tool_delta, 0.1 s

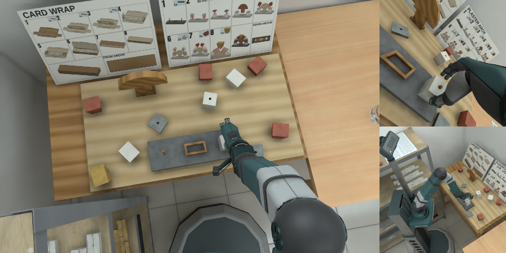R 138 988 176, 7 100 2, -21 0 98, 64, tips 15 7 125, 21 87 126, 4 87 126. Base. Camera 1087, 1 98 22, 100 -1 0

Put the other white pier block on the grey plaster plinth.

R508523474498509511507t500496500i500504500m500503500
